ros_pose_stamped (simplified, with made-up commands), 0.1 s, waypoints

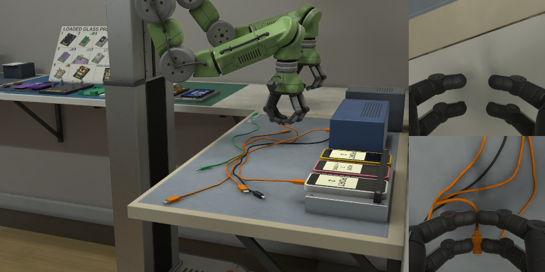R 390 -89 897, 0 1 -100, -97 25 0, 0, tips 18 -7 130, 18 7 131, -18 12 129, -18 -12 130. L 363 332 922, 0 0 -100, -94 33 0, 23, tips 18 20 131, 18 -19 131, -18 -20 131, -18 19 131. Base. Camera 714 -1482 1251, -37 89 -26, 93 38 -2
right_pose: {position: {x: 0.3896, y: -0.0894, z: 0.8972}, orientation: {x: -0.611, y: 0.792, z: 0.004, w: 0.002}}
right_gripper: {position: 0.0000}
right_thumb: {thumb_x: 0.0185, thumb_y: -0.0067, thumb_z: 0.1305}
right_index: {index_x: 0.0184, index_y: 0.0067, index_z: 0.1307}
right_middle: {middle_x: -0.0184, middle_y: 0.0116, middle_z: 0.1293}
right_ring: {ring_x: -0.0184, ring_y: -0.0119, ring_z: 0.1298}
left_pose: {position: {x: 0.3634, y: 0.3322, z: 0.9217}, orientation: {x: 0.577, y: -0.817, z: 0.000, w: 0.000}}
left_gripper: {position: 0.0232}
left_thumb: {thumb_x: 0.0183, thumb_y: 0.0197, thumb_z: 0.1306}
left_index: {index_x: 0.0184, index_y: -0.0195, index_z: 0.1307}
left_middle: {middle_x: -0.0184, middle_y: -0.0196, middle_z: 0.1309}
left_ring: {ring_x: -0.0184, ring_y: 0.0194, ring_z: 0.1307}
base: {forward: 0.0000, left: 0.0000, turn_left: 0.000}

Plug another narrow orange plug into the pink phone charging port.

right_pose: {position: {x: 0.4039, y: -0.1897, z: 0.8974}, orientation: {x: -0.447, y: 0.894, z: 0.002, w: -0.002}}
right_thumb: {thumb_x: 0.0184, thumb_y: 0.0067, thumb_z: 0.1207}
right_index: {index_x: 0.0184, index_y: -0.0162, index_z: 0.1129}
right_middle: {middle_x: -0.0184, middle_y: -0.0091, middle_z: 0.1155}
right_ring: {ring_x: -0.0184, ring_y: 0.0099, ring_z: 0.1150}
left_pose: {position: {x: 0.3635, y: 0.3330, z: 0.9210}, orientation: {x: 0.575, y: -0.818, z: -0.001, w: 0.002}}
left_gripper: {position: 0.0235}
left_thumb: {thumb_x: 0.0183, thumb_y: 0.0202, thumb_z: 0.1306}
left_index: {index_x: 0.0184, index_y: -0.0203, index_z: 0.1310}
left_middle: {middle_x: -0.0184, middle_y: -0.0195, middle_z: 0.1311}
left_ring: {ring_x: -0.0184, ring_y: 0.0191, ring_z: 0.1306}
base: {forward: -0.0001, left: 0.0000, turn_left: 0.000}
